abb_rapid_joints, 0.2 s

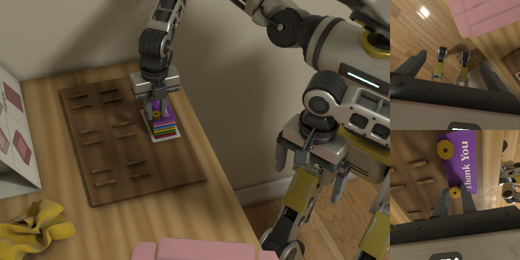R joints 29 107 -42 121 -83 73 141, 292 -434 85, 0 0 -100, -86 51 0, 24. L joints 112 22 -85 95 -68 101 -105, 401 49 268, 0 0 -100, 0 -100 0, 110. Torso joints 352. Base. Camera 1176 400 1159, -57 -46 -68, -63 77 1
T_ROB_R: MoveAbsJ [29.0,107.0,-41.9,121.3,-83.1,72.5,140.9], vmax, fine, tool0;
T_ROB_R: g_MoveTo 24.1;
T_ROB_L: MoveAbsJ [112.0,22.3,-84.9,94.6,-68.3,101.2,-104.5], vmax, fine, tool0;
T_ROB_L: g_MoveTo 110.0;
Set_torso [352.1];
Set_base [0.0,0.0,0.0];

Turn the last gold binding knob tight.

T_ROB_R: MoveAbsJ [27.9,107.2,-41.2,121.2,-83.0,72.0,162.4], vmax, fine, tool0;
T_ROB_R: g_MoveTo 18.0;
T_ROB_L: MoveAbsJ [112.0,22.2,-84.9,94.5,-68.3,101.2,-104.5], vmax, fine, tool0;
Set_base [-0.1,0.0,0.0];
